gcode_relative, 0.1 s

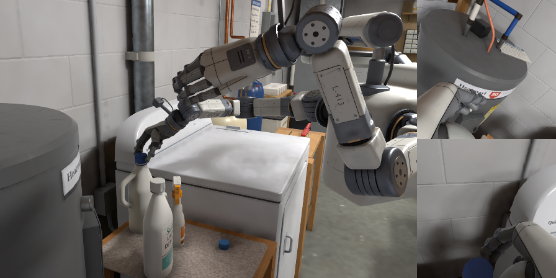R 564 -404 273, 48 14 -86, 26 -97 -1, 52, tips 15 13 124, 24 80 125, 6 80 125, -10 41 64, -22 40 58. L 535 87 587, -6 -89 -45, -99 0 13, 96, tips 15 12 123, 21 -106 124, 4 -106 125, -13 -107 122, -28 -104 102. Camera 776 693 664, -36 -89 -29, -93 37 3

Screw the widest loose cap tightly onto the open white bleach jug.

T1 G91 G1 X0.4 Y-0.1 Z0.1 A0.2 B0.2 C7.3 S53.0
T1 M100 (little) 0.8 -0.2 1.1
